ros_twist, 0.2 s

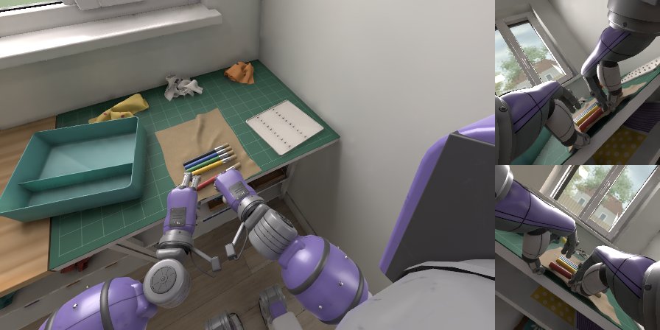R 400 -58 23, 52 9 -85, 84 14 53, 0, tips 15 43 125, 25 47 124, 6 50 127, -10 43 55. L 411 10 34, 66 -24 -71, -67 25 -70, 52, tips 15 -12 125, 23 -79 125, 6 -79 125, -10 -41 66. Base. Head -23 56. Camera 152 -28 498, 51 -22 -83, -40 -92 0

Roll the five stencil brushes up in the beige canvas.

right_twist: {linear: {x: 0.000, y: 0.000, z: 0.000}, angular: {x: 0.00, y: 0.00, z: 0.00}}
right_gripper: {position: 0.000}
right_thumb: {thumb_x: 0.000, thumb_y: 0.000, thumb_z: 0.000}
right_index: {index_x: 0.000, index_y: 0.000, index_z: 0.000}
right_middle: {middle_x: 0.000, middle_y: 0.000, middle_z: 0.000}
right_ring: {ring_x: 0.000, ring_y: 0.000, ring_z: 0.000}
left_twist: {linear: {x: 0.005, y: 0.002, z: 0.001}, angular: {x: 0.00, y: 0.00, z: 0.00}}
left_gripper: {position: 0.048}
left_thumb: {thumb_x: 0.000, thumb_y: 0.000, thumb_z: 0.000}
left_index: {index_x: 0.000, index_y: 0.005, index_z: 0.000}
left_middle: {middle_x: 0.000, middle_y: 0.000, middle_z: 0.000}
left_ring: {ring_x: 0.000, ring_y: 0.000, ring_z: 0.000}
cmd_vel: {linear: {x: 0.000, y: 0.000}, angular: {z: 0.00}}
head: {pan: 0.00, tilt: 0.00}
